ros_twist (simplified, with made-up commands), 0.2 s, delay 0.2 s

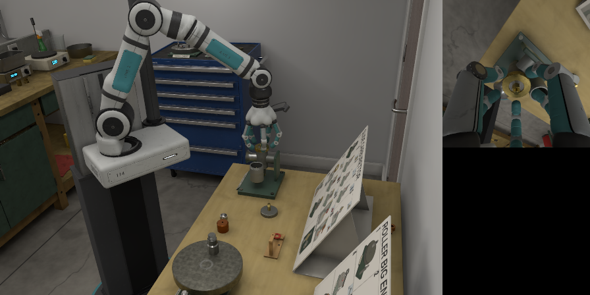R 292 439 151, 0 0 -100, 39 -92 0, 58, tips 0 -37 147, 36 -12 147, 22 30 147, -22 30 147, -36 -11 147. Base. Camera 1330 -375 831, -75 47 -46, 56 83 -7

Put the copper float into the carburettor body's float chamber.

twist: {linear: {x: 0.067, y: -0.126, z: 0.014}, angular: {x: 0.60, y: -0.48, z: -0.04}}
gripper: {position: 0.047}
thumb: {thumb_x: 0.000, thumb_y: 0.016, thumb_z: -0.007}
index: {index_x: -0.019, index_y: 0.008, index_z: -0.008}
middle: {middle_x: -0.013, middle_y: -0.018, middle_z: -0.008}
ring: {ring_x: 0.014, ring_y: -0.017, ring_z: -0.008}
little: {little_x: 0.021, little_y: 0.008, little_z: -0.008}
cmd_vel: {linear: {x: 0.000, y: 0.000}, angular: {z: 0.00}}
